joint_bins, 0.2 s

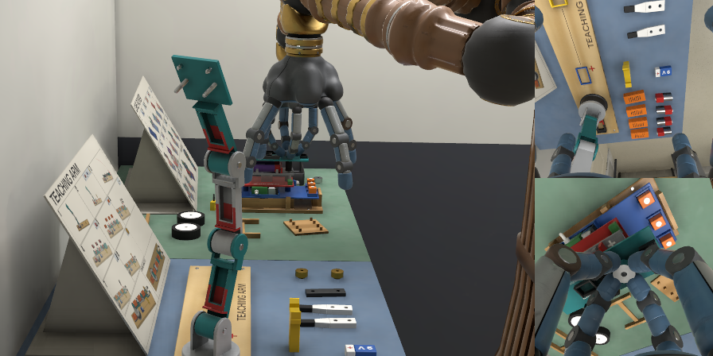R joints -39 107 114 131 -87 -61 166, 494 -356 145, 0 0 -100, -26 97 0, 18, tips 0 -19 178, 19 1 178, -1 19 179, -19 0 178. L joints 75 88 -81 135 95 -98 99, 480 333 287, 0 0 -100, -78 -63 0, 195, tips 0 110 179, 110 0 179, 0 -110 179, -110 0 179. Torso joints 390. Base. Camera 506 1751 652, 2 -96 -27, -100 -2 2

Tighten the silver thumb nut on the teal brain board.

128 128 128 128 128 128 128 6 129 122 131 137 127 134 129 136 133 121 128 133 128 128 128 128 128 128 128 255 128 128 128 128 128 128 128 128 128 128 128 128 128 128 128 128
